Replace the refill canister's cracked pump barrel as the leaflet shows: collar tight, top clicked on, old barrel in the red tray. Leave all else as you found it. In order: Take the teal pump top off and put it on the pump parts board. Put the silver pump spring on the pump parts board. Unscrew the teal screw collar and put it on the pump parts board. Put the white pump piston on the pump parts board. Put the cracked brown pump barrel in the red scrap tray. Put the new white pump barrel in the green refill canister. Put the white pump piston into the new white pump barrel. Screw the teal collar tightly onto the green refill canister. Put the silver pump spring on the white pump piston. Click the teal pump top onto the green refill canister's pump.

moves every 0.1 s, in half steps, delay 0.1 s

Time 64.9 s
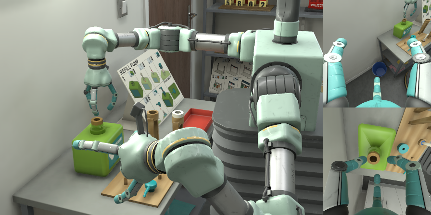C524 R441646585499600499576500435055t500464646i531517646m469518646e505594621 L475610435438542567559469574142t500582647i571459647m429459647e556639403

R492532503
hold
hold
hold
R504500502500500500500
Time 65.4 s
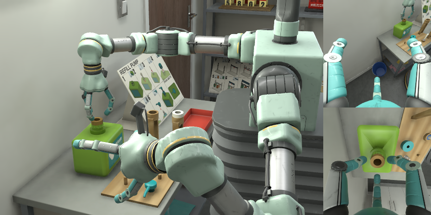C524 R439651586500600500571500429055t500464646i531517646m469518646e503596617 L475610435438542567559469574142t500582647i571459647m429459647e556639403

R503514500
R503528500
R503534500
R504530502
R504518502
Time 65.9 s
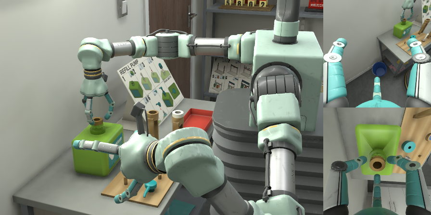C524 R439656586500600500571500429055t500464646i531517646m469518646e503599616 L475610435439542567559469574142t500582647i571459647m429459647e556639403

hold
hold
hold
Rt500504500i497499500m503498500
Rt500505500i496498500m504498500
Rm504498500
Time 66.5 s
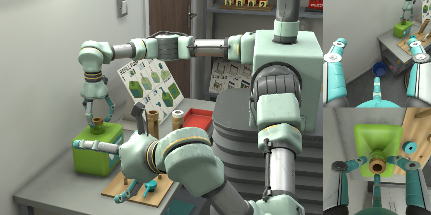C524 R439658586500600500571500429052t500466646i530517646m470517646e503600617 L475610435438542567559469574142t500582647i571459647m429459647e556639403

Rt500505500i496498500m504498500
Rt500505500i497498500m504498500
Rt500505500i497498500m504498500
Rt500505500i497498500m504498500
Rt500505500i497498500m504498500
